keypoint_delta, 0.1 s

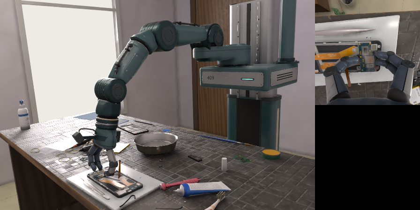R -169 311 657, -18 98 -12, -68 -3 74, 34, tips 0 -25 108, 10 23 109, -10 24 109. Camera 325, -1 19 98, 100 5 0

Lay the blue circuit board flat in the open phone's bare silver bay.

R500497500497500503503500497t500501500i500500500m500500500
